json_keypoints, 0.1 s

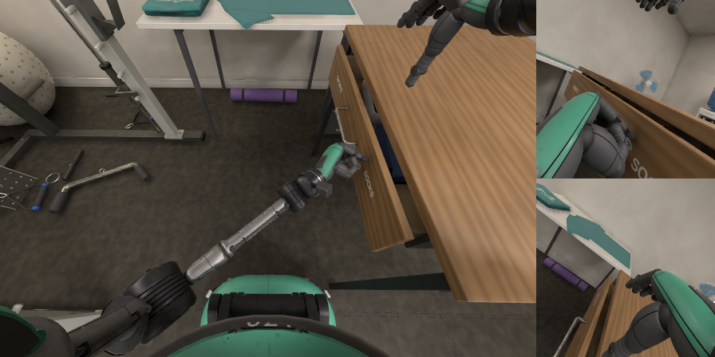R 546 -250 1013, 42 0 -91, 91 1 42, 96, tips 15 -10 124, 21 104 125, 4 104 125, -12 105 122, -27 100 105. L 479 -255 775, 9 -97 -24, -89 3 -46, 0, tips 21 -44 81, 17 -46 124, 6 -44 74, -10 -40 66, -22 -39 60. Base. Head 0 46. Camera 178 1 1183, 51 0 -86, 0 -100 0
{"right": {"points": [495.9, -250.4, 1122.1, 493.1, -250.8, 988.9, 598.6, -249.5, 1037.2], "thumb": [14.9, -10.5, 123.6], "index": [20.7, 104.5, 124.6], "middle": [4.2, 104.1, 125.1], "ring": [-12.1, 105.2, 121.8], "little": [-27.4, 99.5, 104.8]}, "left": {"points": [467.6, -138.5, 803.7, 469.6, -254.2, 770.8, 487.4, -254.8, 779.9], "thumb": [21.1, -43.7, 80.7], "index": [17.5, -46.0, 123.9], "middle": [6.1, -43.8, 74.4], "ring": [-10.0, -39.9, 66.4], "little": [-22.1, -38.7, 59.5]}, "base": [0.0, 0.0, 0.000], "head": [0.001, 0.801]}

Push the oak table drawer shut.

{"right": {"points": [496.0, -251.7, 1121.7, 493.2, -251.8, 988.5, 598.7, -250.6, 1036.8], "thumb": [14.7, -10.4, 123.6], "index": [20.6, 104.6, 124.9], "middle": [3.9, 105.0, 125.1], "ring": [-12.0, 104.6, 121.4], "little": [-28.2, 102.7, 102.7]}, "left": {"points": [467.3, -155.3, 805.4, 469.3, -271.2, 772.8, 487.0, -271.7, 782.0], "thumb": [21.1, -44.1, 80.8], "index": [15.5, -58.6, 126.9], "middle": [6.2, -43.1, 74.7], "ring": [-10.0, -40.2, 66.6], "little": [-22.3, -38.4, 59.5]}, "base": [0.0, 0.1, 0.000], "head": [0.001, 0.799]}
